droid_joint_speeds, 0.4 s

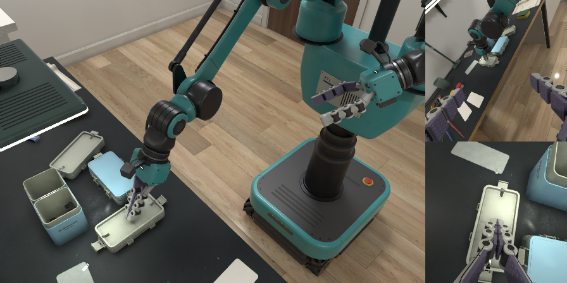R joints -9 74 123 -4 59 8, 870 -60 42, 52 2 -85, 4 -100 0, 0. L joints 18 8 155 55 60 86, 483 134 270, 70 -52 -50, -71 -61 -35, 116. Torso joints 148. Camera 1043 426 757, -47 -53 -70, -75 66 0

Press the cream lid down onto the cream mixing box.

[0.00, 0.05, -0.01, 0.00, 0.00, 0.00, 1.00, -0.01, 0.01, 0.00, -0.01, 0.00, 0.01, 0.00, -0.001]
